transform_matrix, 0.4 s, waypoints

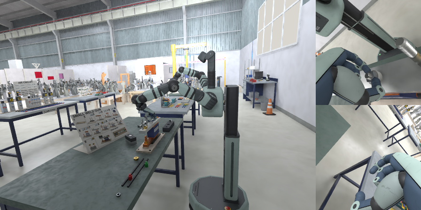R 509 -409 314, 0 0 -100, 98 -20 0, 26, tips 13 13 91, 13 66 91, 5 37 62, -8 34 55. L 481 348 164, 1 0 -100, 85 53 1, 9, tips 19 -24 91, 15 -53 92, 5 -38 53, -9 -37 46. Base. Camera 51 1452 518, 31 -93 -19, -95 -31 -6
right matrix: 0.198 0.980 0.003 0.509 0.980 -0.198 -0.002 -0.409 -0.002 0.004 -1.000 0.314; gripper: 0.026; thumb: 0.013 0.013 0.091; index: 0.013 0.066 0.091; middle: 0.005 0.037 0.062; ring: -0.008 0.034 0.055
left matrix: -0.526 0.850 0.007 0.481 0.850 0.526 0.000 0.348 -0.004 0.006 -1.000 0.164; gripper: 0.009; thumb: 0.019 -0.024 0.091; index: 0.015 -0.053 0.092; middle: 0.005 -0.038 0.053; ring: -0.009 -0.037 0.046
base: 0.000 0.000 0.000

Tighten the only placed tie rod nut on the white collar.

right matrix: 0.198 0.980 0.003 0.509 0.980 -0.198 -0.002 -0.408 -0.001 0.004 -1.000 0.314; thumb: 0.013 0.012 0.091; ring: -0.008 0.034 0.056
left matrix: -0.755 0.655 0.008 0.481 0.655 0.755 0.001 0.349 -0.006 0.006 -1.000 0.164; gripper: 0.015; thumb: 0.015 -0.020 0.091; index: 0.014 -0.058 0.092; middle: 0.005 -0.037 0.059; ring: -0.009 -0.034 0.053
